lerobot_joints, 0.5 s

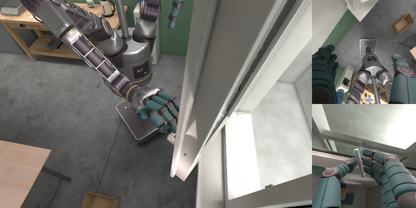R joints 28 29 21 118 -30 -51 -26, 909 -233 1605, 97 25 3, -9 22 97, 14, tips 0 -38 233, 37 5 230, 0 5 230, -37 9 232. L joints -27 8 -1 84 -18 97 115, 538 131 1770, 0 0 -100, 0 -100 0, 202, tips 0 120 232, 37 -117 234, 0 -117 234, -37 -117 234. Torso joints 428. Camera 1134 -462 2211, -49 29 -82, 56 83 -4
{"right_j1.pos": 28.4, "right_j2.pos": 28.6, "right_j3.pos": 21.4, "right_j4.pos": 118.1, "right_j5.pos": -29.8, "right_j6.pos": -51.3, "right_j7.pos": -26.0, "right_grip.pos": 7, "right_thumb_x.pos": 0.0, "right_thumb_y.pos": -37.8, "right_thumb_z.pos": 233.3, "right_index_x.pos": 36.8, "right_index_y.pos": 5.0, "right_index_z.pos": 230.1, "right_middle_x.pos": 0.0, "right_middle_y.pos": 4.8, "right_middle_z.pos": 230.1, "right_ring_x.pos": -36.8, "right_ring_y.pos": 9.3, "right_ring_z.pos": 232.0, "left_j1.pos": -27.4, "left_j2.pos": 8.2, "left_j3.pos": -1.3, "left_j4.pos": 83.5, "left_j5.pos": -17.9, "left_j6.pos": 96.8, "left_j7.pos": 115.3, "left_grip.pos": 100, "left_thumb_x.pos": 0.0, "left_thumb_y.pos": 119.6, "left_thumb_z.pos": 231.8, "left_index_x.pos": 36.8, "left_index_y.pos": -116.9, "left_index_z.pos": 234.5, "left_middle_x.pos": 0.0, "left_middle_y.pos": -116.9, "left_middle_z.pos": 234.5, "left_ring_x.pos": -36.8, "left_ring_y.pos": -116.9, "left_ring_z.pos": 234.5, "t1.pos": 428.4}

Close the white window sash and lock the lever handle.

{"right_j1.pos": 30.9, "right_j2.pos": 26.4, "right_j3.pos": 26.6, "right_j4.pos": 117.8, "right_j5.pos": -28.1, "right_j6.pos": -50.0, "right_j7.pos": -10.7, "right_grip.pos": 0, "right_thumb_x.pos": 0.0, "right_thumb_y.pos": -7.2, "right_thumb_z.pos": 222.7, "right_index_x.pos": 36.9, "right_index_y.pos": 4.6, "right_index_z.pos": 229.9, "right_middle_x.pos": 0.0, "right_middle_y.pos": 4.5, "right_middle_z.pos": 229.8, "right_ring_x.pos": -36.9, "right_ring_y.pos": 4.3, "right_ring_z.pos": 229.9, "left_j1.pos": -27.5, "left_j2.pos": 8.0, "left_j3.pos": -1.2, "left_j4.pos": 83.9, "left_j5.pos": -17.9, "left_j6.pos": 96.7, "left_j7.pos": 115.5, "left_grip.pos": 100, "left_thumb_x.pos": 0.0, "left_thumb_y.pos": 119.6, "left_thumb_z.pos": 231.8, "left_index_x.pos": 36.8, "left_index_y.pos": -116.9, "left_index_z.pos": 234.5, "left_middle_x.pos": 0.0, "left_middle_y.pos": -116.9, "left_middle_z.pos": 234.5, "left_ring_x.pos": -36.8, "left_ring_y.pos": -116.9, "left_ring_z.pos": 234.5, "t1.pos": 429.2}
